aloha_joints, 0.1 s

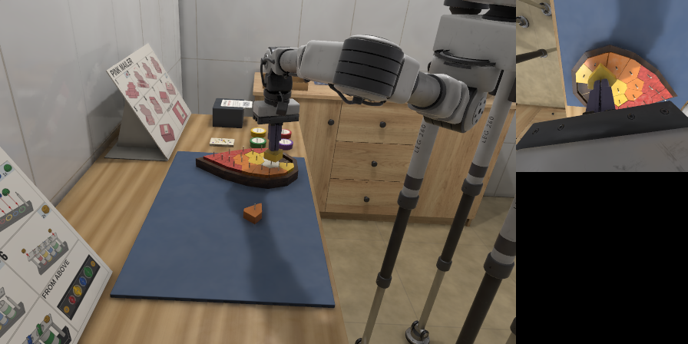R joints -22 109 92 123 75 78 -5, 544 -261 110, -1 0 -100, 100 -7 -1, 1. Torso joints 644. Base. Camera 967 584 531, -36 -80 -47, -92 39 5
[-0.381, 1.900, 1.610, 2.149, 1.305, 1.360, -0.089, 0.01, 0.644, 0.000, 0.000, 0.000]

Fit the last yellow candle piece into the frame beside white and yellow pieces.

[-0.299, 1.900, 1.601, 2.185, 1.305, 1.355, -0.573, 0.00, 0.643, 0.000, 0.000, 0.000]
